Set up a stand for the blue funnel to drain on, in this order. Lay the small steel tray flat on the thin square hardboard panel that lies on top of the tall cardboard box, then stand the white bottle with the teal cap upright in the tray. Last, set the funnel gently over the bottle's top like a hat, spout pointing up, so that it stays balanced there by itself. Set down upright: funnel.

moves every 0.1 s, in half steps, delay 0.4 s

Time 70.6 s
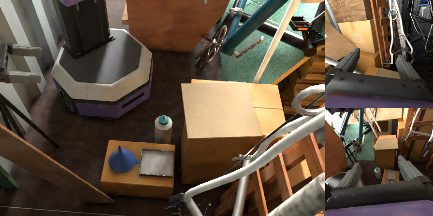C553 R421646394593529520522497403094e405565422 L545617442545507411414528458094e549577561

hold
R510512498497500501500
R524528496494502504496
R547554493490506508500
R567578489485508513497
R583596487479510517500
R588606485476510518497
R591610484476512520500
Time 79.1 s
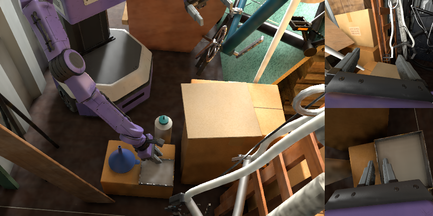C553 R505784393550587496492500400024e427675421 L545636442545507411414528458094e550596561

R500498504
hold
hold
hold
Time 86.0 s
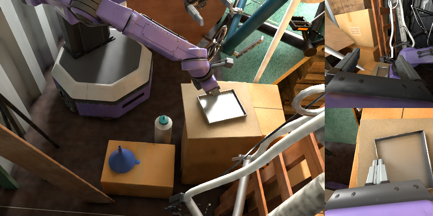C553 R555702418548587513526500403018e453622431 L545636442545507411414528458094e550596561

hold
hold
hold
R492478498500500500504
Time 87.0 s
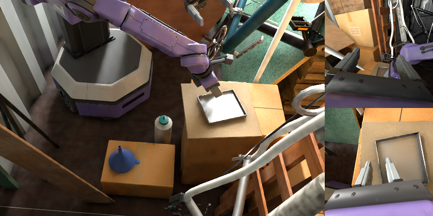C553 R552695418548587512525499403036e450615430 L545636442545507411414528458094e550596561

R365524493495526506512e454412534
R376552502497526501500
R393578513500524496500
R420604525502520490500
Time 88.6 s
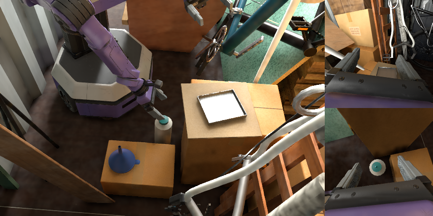C553 R507746430561579493489500401093e445625421 L545636442545507411414528458094e549596561

hold
hold
hold
R505516498
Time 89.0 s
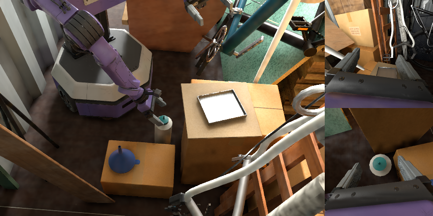C553 R508761435562578493489500401093e447640423 L545636442545507411414528458094e550596561

R511536496
R518562495
R520576494500502500500e503578523
R521582492
R520578494
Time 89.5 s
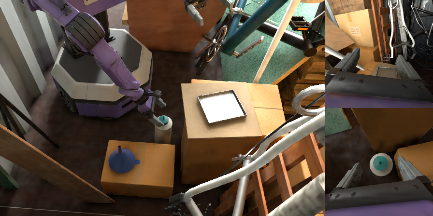C553 R508762435562578493489500401093e447641423 L545636442545507411414528458094e549596561

R516562494
R512544497
R506524496
hold
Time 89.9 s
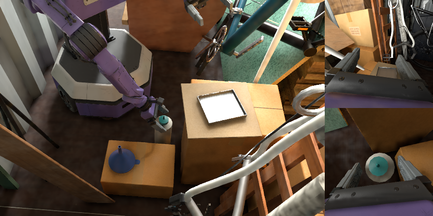C553 R512776433562578493488500401093e447657427 L545636442545507411414528458094e550596561

hold
hold
R500500500500500500460
R500500500500500500460
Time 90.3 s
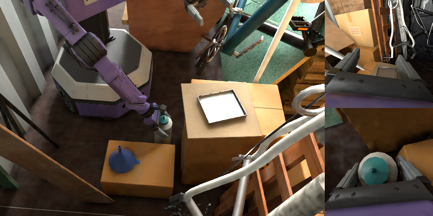C553 R514783433562578493488500401093e445664429 L545636442545507411414528458094e550596561

R500500500500500500460
R500500500500500500490
R500496500500500500490
R498480499500500500490
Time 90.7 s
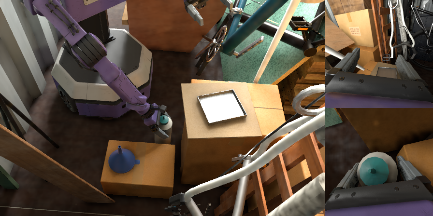C553 R514783433562578493488500401082e445664429 L545636442545507411414528458094e550596561

R499460497
R501436498
R503430499
R500442500
Re509470495
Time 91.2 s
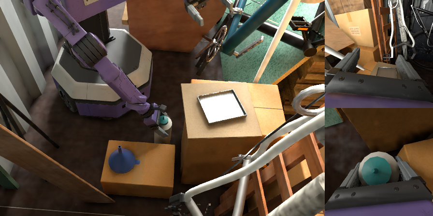C553 R513782433562578493488500401082e446662429 L545637442545507411414528459094e550596561

hold
hold
hold
hold
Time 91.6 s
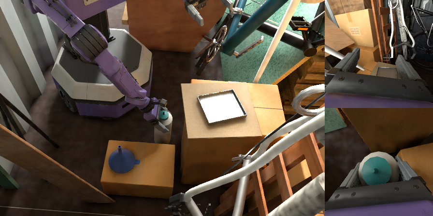C553 R513772433562578493488500401082e448652426 L545636442545507411414528458094e550596561

hold
R501492498
R503492499
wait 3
R496472505
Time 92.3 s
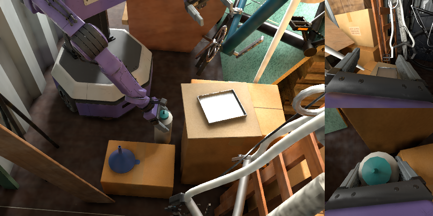C553 R514772433562578493488500401082e448652426 L545636442545507411414528458094e550596561

R495446511500498500500
R493410519e515408496
R493388525500496500500e514390502 Le500500500
R494370528e510372507
R493362530500496500500e501370512
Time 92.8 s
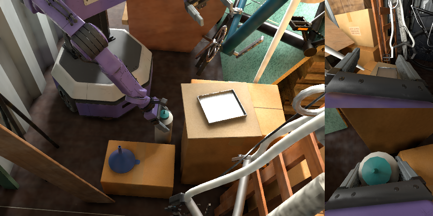C553 R514771433562578493488500401082e448649426 L545636442545507411414528458094e550596561

R494358528e492366518
R494358523500496500500e481368522
R493356515500496500500e466370522
R496356505500494500500e454374523
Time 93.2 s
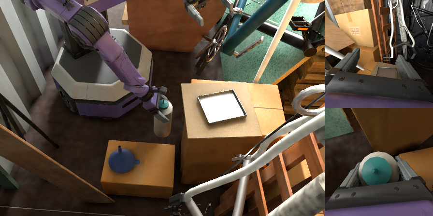C553 R513752437562578493490500401082e450628426 L545636442545507411414528458094e550596561

R495356496e441380523
R498356486501496498500e432388524
R498358475500496500500e421398523
R499358464500494500500e415408523
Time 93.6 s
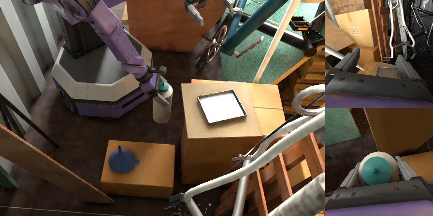C553 R511728440562578495492500400082e445606430 L545636442545507411414528458094e550596561

R501360454
R501364445500496500500
R502368437499496497500
R505370432499496497500
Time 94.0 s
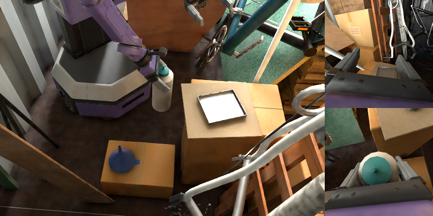C553 R511705438562578497494500400082e433588433 L545636442545507411414528458094e550596561

R507372428499496497500
R513374424500496500500
R528380425500494500500e469494495
R551390427e497508488
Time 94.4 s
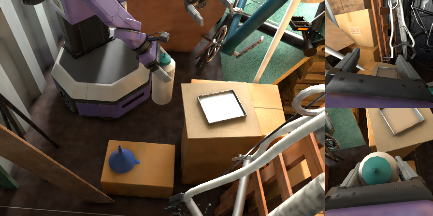C553 R511683429562578499497500400081e418578435 L545636442545507411414528458094e550596561

R580410436499496497500e536522484
R604434446497496497500
R623464462499496497500
R633486473499496497500
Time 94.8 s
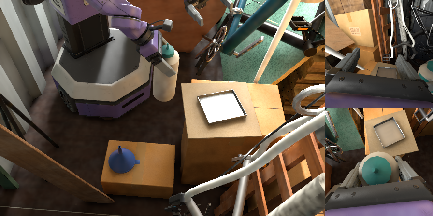C553 R514663416561579501501501400081e412576435 L545636442545507411414528458094e550596561

R636500481
R634506487499498497500
R621508490499498497500
R602512494
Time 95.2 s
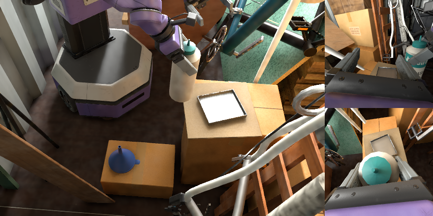C553 R532654407561579503504500400081e427583433 L545636442545507411414528458094e549596561

R568520496
R537526497499500497500
R512518499
R503506499
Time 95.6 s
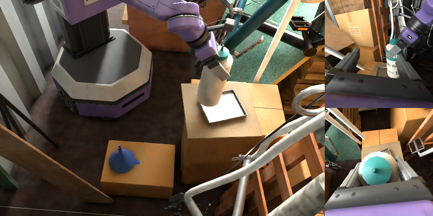C553 R554656405561579504505501400081e446600434 L546636442545507411414528458094e549596561

hold
hold
hold
hold
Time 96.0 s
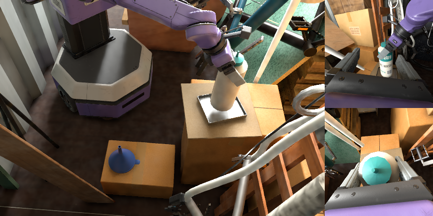C553 R562661404562578504506500400081e450607435 L546637442545507411414528458094e549596561

hold
R495490502
hold
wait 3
R497496501
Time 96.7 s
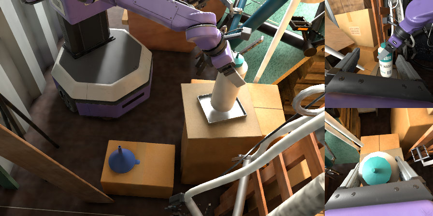C553 R561661404562578504506500400081e450607435 L546637442545507411414528458094e550596561

R500500500
R500504500
R500508500
R499506502
R497506501
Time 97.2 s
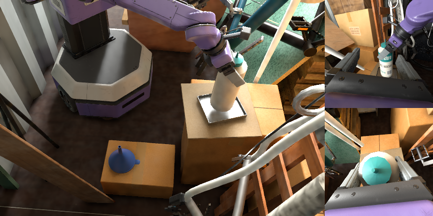C553 R561661404562578504506500400081e450607435 L546636442545507411414528458094e550596561

R497506501
R497508501
R497508501
R497508501
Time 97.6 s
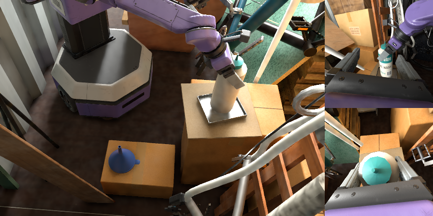C553 R562663404562578504506500400081e451608435 L546636442545507411414528458094e550596561

R497508501
R497508501
R497512501
R498496499
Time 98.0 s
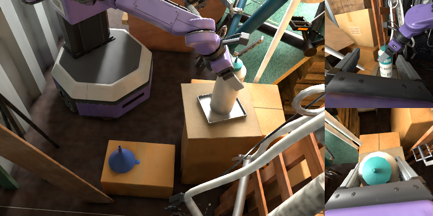C553 R562666404562578504506500400081e451609435 L546636442545507411414528458094e550596561

hold
R500494500
hold
hold
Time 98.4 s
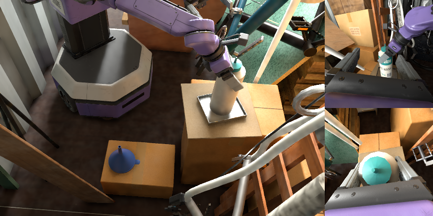C553 R561666404563578503505499400082e451609435 L545636442545507411414528458094e550596561

hold
R500498500501500498512
hold
hold
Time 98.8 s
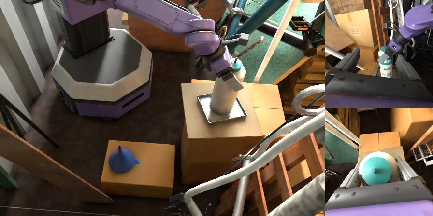C553 R562666404562578503506500400081e451609435 L545636442545507411414528458094e550596561

hold
hold
hold
hold
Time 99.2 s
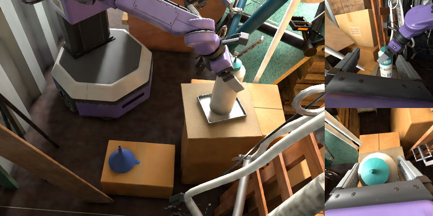C553 R562666404563578503505500400093e451609435 L545636442545507411414528458094e550596561

hold
R500502500
hold
R500504500
R500502500
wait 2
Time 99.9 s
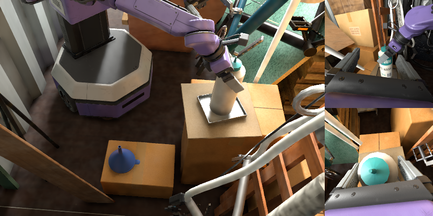C553 R562666404563578504506500400093e451609434 L545636442545507411414528458094e550596561

R477496498
R451494497
R413490493
R389492493500502500500
R373508490502508501500
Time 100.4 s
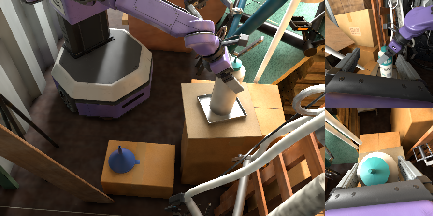C553 R562666404563578504506500400093e450608434 L545636442545507411414528458094e550596561

R371530489504518500496
R381560487508530502500
R395580485510540502497
R406594483510546502500
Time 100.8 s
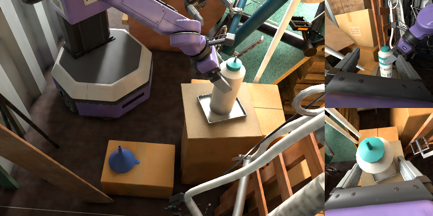C553 R547665403563578503505500400093e436593431 L545636442545507411414528459094e550596561

R413598482511548501500
R413600482509548500500
R414598481509548500494
R413598482506548501500
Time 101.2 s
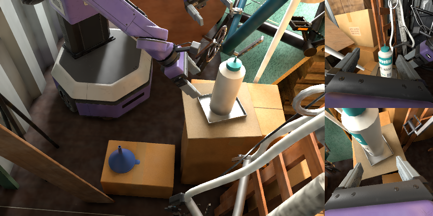C553 R527675401563578495487504401086e427587430 L545636442545507411414528459094e550596561

R412596482505548502496
R409594483501548503500
R406592483499548502495
R405588483495548502500
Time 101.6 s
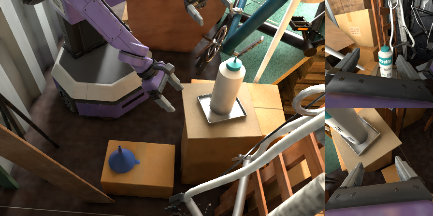C553 R513692398560578482459510409080e426588427 L545636442545507411414528458094e550596561

R404586484492548503495
R404580484489548504500e534544489
R404580484487546505495
R403582486485546504500e527568475
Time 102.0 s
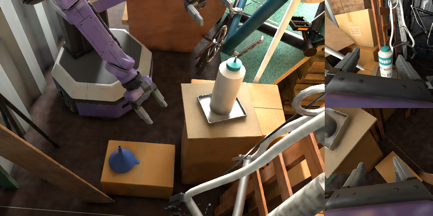C553 R497708395552579466435510425071e428594423 L545636442545507411414528458094e550596561

R406590490485542504500e525584470
R417602495489536504500e525600470
R436608501492526503500e536606484
R459598508
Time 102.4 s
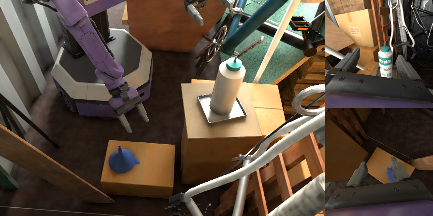C553 R481722392538577449417505445061e433602421 L545636442545507411414528458094e550596561

R475576511
R490544507
R497520503
hold
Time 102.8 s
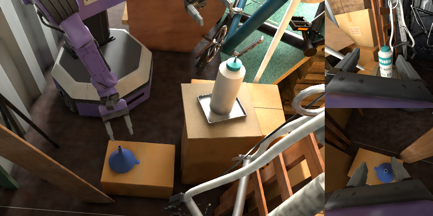C553 R467740391525574438407500463061e437619416 L545636442545507411414528458094e550596561

hold
hold
R501520494500502500495
R503544488500502500486
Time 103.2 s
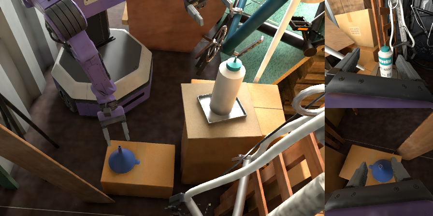C553 R465748392525574437407500464061e438625416 L545636442545507411414528458094e550596561

R505572480
R506582477500500500497e504582500
R506576478e506576505
R505558485
R504530491
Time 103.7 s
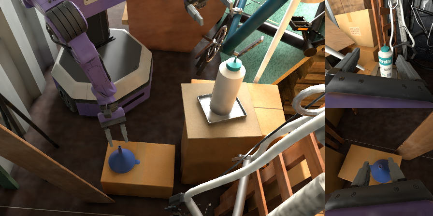C553 R465752391524574437406500465047e438631415 L545636442545507411414528458094e550596561

R502514496
hold
R500500500500500500460
R500500500500500500460
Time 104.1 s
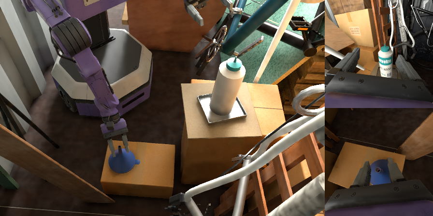C553 R466764387524573437406500465044e439642416 L545636442545507411414528458094e550596561

R500500500500500500460
hold
R498496499
R498480499e489482491
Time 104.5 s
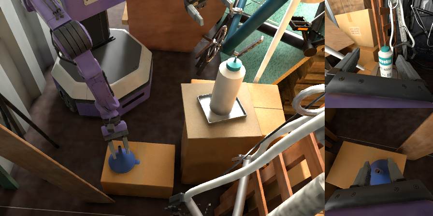C553 R466765387524574437406500465024e439642416 L545636442545507411414528458094e550596561

R500460500e476468480
R500440500
R502436501
R500452500
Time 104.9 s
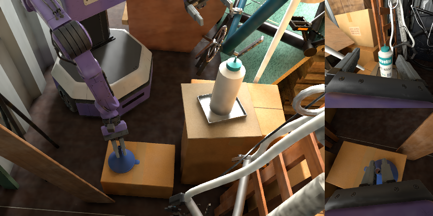C553 R466764387524574437407500465017e439641415 L545636442545507411414528458094e550596561

hold
hold
hold
hold
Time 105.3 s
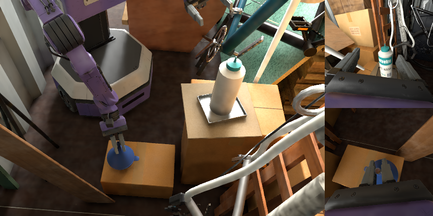C553 R466754387524574437407500464017e435632413 L545636442545507411414528458094e550596561

R509480500
R519456502
R535422505
R544402509500498500500e504410520
R551386508
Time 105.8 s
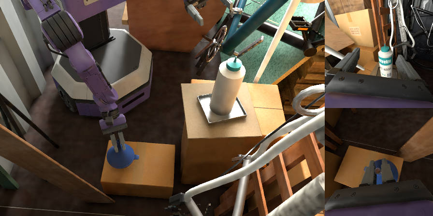C553 R466754387524574437407500465017e435632413 L545636442545507411414528458094e549596561

R553380509500496500500
R555376510
R555376510e486402540
R557376511500498500500e485406546
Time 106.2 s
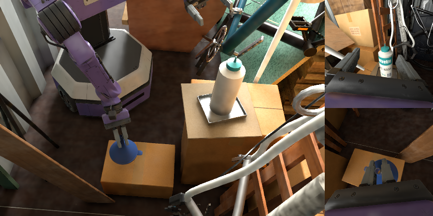C553 R472741388525574437407500464017e435618415 L545636442545507411414528458094e550596561

R555376510e482410549
R557376511500496500500e478418549
R558376509
R558376509500496500500
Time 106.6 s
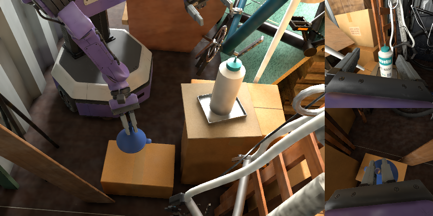C553 R481720390526574437407500463017e432601421 L545636442545507411414528458094e550596561

R559376510
R559376511500496500500
R559376511
R559376511500496500500
